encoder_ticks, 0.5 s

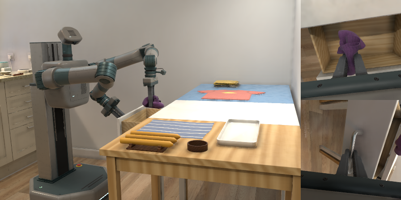R joints 99 4 -123 143 36 -103 50, 484 -17 703, 76 6 -64, 64 6 77, 12. L joints 109 17 -106 90 109 -81 73, 625 40 807, 0 0 -100, 9 -100 0, 17. Torso joints 465. Base. Camera 1449 -1698 1183, -42 89 -18, 90 43 -3
3170,2096,652,3679,2452,873,2621,12,3292,2245,847,3067,3283,1123,2883,17,465,0,0,2048

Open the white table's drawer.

3172,2098,652,3681,2454,875,2620,0,3190,2237,784,3083,3183,1229,2917,10,465,0,0,2048
